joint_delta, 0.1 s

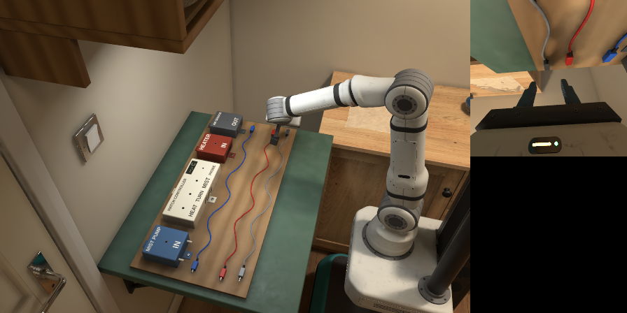R joints 12 6 116 -50 61 -74, 458 -233 72, -2 -67 -74, 100 -2 -2, 50. Torso joints 279. Camera 285 866 990, 23 -68 -70, -96 -29 -3

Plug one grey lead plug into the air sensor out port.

R500501505496494504500
